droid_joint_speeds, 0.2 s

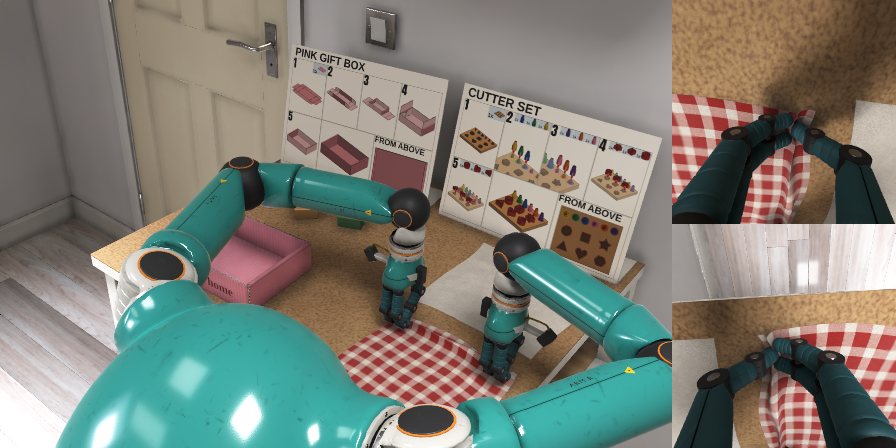R joints 110 59 -72 106 92 -89 -108, 501 -118 15, 0 0 -100, -100 1 0, 0, tips 0 -14 142, 12 -4 143, -12 -5 143. L joints 111 54 -72 102 -89 91 72, 507 89 15, 0 1 -100, 100 -1 0, 0, tips 0 17 143, 12 2 144, -12 2 144. Torso joints 342. Base. Camera -402 -522 897, 65 55 -53, 65 -76 0

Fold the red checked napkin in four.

[-0.01, -0.01, 0.00, -0.02, 0.00, 0.00, -0.01, 1.00, 0.000, 0.005, 0.002, 0.000, 0.000, 0.000, 0.000, -0.005, 0.003, 0.00, -0.01, 0.00, -0.01, 0.00, 0.00, -0.01, 1.00, 0.000, -0.015, -0.010, 0.000, 0.013, -0.007, 0.000, 0.014, -0.007, 0.001, 0.000, 0.000, 0.00]
